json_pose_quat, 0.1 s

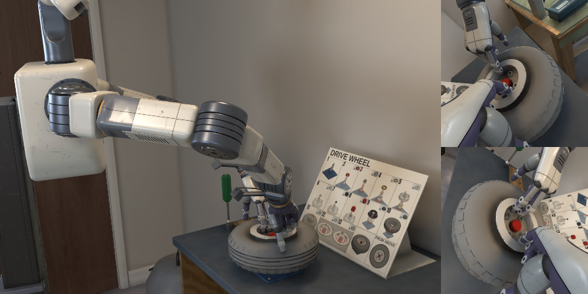R 561 -162 962, 9 -16 -98, 34 93 -12, 61, tips 15 -5 124, 15 99 125, 6 44 75, -10 40 66, -22 39 59. L 545 15 960, -5 6 -100, -25 97 7, 88, tips 15 5 124, 24 -98 125, 6 -98 125, -10 -40 66, -21 -39 60. Base. Camera 85 -1429 1562, 24 94 -24, 96 -26 -6
{"right": {"position": [0.561, -0.162, 0.962], "rotation": [0.059, 0.169, 0.981, -0.070], "gripper": 0.061, "thumb": [0.015, -0.005, 0.124], "index": [0.015, 0.099, 0.125], "middle": [0.006, 0.044, 0.075], "ring": [-0.010, 0.040, 0.066], "little": [-0.022, 0.039, 0.059]}, "left": {"position": [0.545, 0.015, 0.960], "rotation": [0.023, 0.124, -0.991, -0.031], "gripper": 0.088, "thumb": [0.015, 0.005, 0.124], "index": [0.024, -0.098, 0.125], "middle": [0.006, -0.098, 0.125], "ring": [-0.010, -0.040, 0.066], "little": [-0.021, -0.039, 0.060]}, "base": [0.000, 0.000, 0.000]}

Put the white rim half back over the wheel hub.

{"right": {"position": [0.563, -0.167, 0.961], "rotation": [0.061, 0.176, 0.980, -0.073], "gripper": 0.046, "thumb": [0.015, -0.005, 0.125], "index": [0.012, 0.083, 0.127], "little": [-0.021, 0.039, 0.059]}, "left": {"position": [0.544, 0.020, 0.958], "rotation": [0.023, 0.124, -0.991, -0.034], "gripper": 0.073, "index": [0.024, -0.087, 0.127], "middle": [0.006, -0.092, 0.126], "little": [-0.021, -0.039, 0.059]}}
